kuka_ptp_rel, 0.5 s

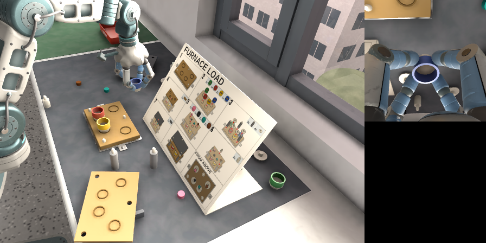R joints -15 -20 25 85 1 63 -23, 594 305 92, 10 6 -99, 53 84 10, 35, tips 0 -26 156, 27 0 157, 0 28 156, -27 0 157. Torso joints 585. Base. Camera 497 -582 667, 23 73 -64, 97 -25 6

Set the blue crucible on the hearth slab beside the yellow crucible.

PTP_REL {A1 8.01, A2 -2.25, A3 -20.51, A4 27.41, A5 0.79, A6 -6.76, A7 6.18}
GRIP(20.0)
